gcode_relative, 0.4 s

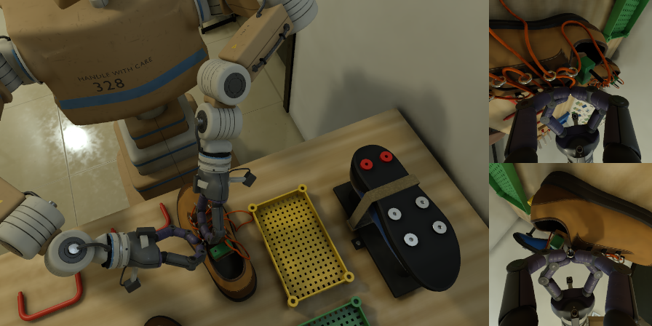R 580 -2 116, 14 81 -57, -86 -18 -47, 12, tips 0 -15 130, 0 14 130. L 576 12 118, 57 -43 -70, 81 14 57, 0, tips 0 8 130, 0 -8 131. Base. Camera 802 29 794, -45 15 -88, 42 91 -5

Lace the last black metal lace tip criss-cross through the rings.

T1 G91 G1 X0.0 Y0.0 Z0.0 A0.0 B0.0 C0.0 S2.8
T1 M100 (thumb) 0.0 5.1 0.0
T1 M100 (index) 0.0 -5.1 0.1
T2 G91 G1 X0.2 Y-0.6 Z-0.2 A0.0 B0.0 C0.0 S0.2
